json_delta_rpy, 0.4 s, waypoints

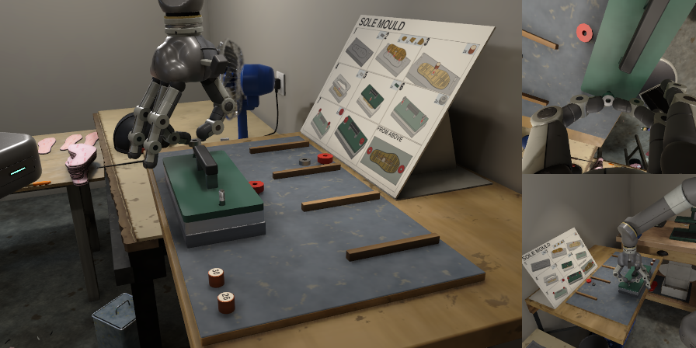R 451 206 90, 0 0 -100, -56 -83 0, 13, tips 0 -20 158, 30 95 176, 0 16 160, -30 95 176. Base. Camera 821 -501 332, -31 88 -36, 95 32 -3

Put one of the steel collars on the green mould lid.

{"arm": {"position": {"x": -0.2, "y": 0.0, "z": -2.8}, "grip": 0.00, "thumb": {"thumb_x": 0.0, "thumb_y": 8.9, "thumb_z": -5.0}, "index": {"index_x": 0.0, "index_y": -0.1, "index_z": 0.1}, "middle": {"middle_x": 0.0, "middle_y": -13.1, "middle_z": -7.0}, "ring": {"ring_x": 0.0, "ring_y": -0.4, "ring_z": 0.2}}}
